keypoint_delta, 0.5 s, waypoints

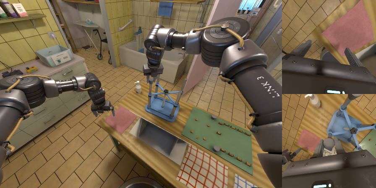R 66 419 547, -3 98 18, 99 0 16, 33. L -251 621 419, 0 100 0, 100 0 5, 110. Base. Camera 728, 0 71 71, 100 0 0

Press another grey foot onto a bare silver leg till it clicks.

R500520502506499502494499500 L500500500 B501500500
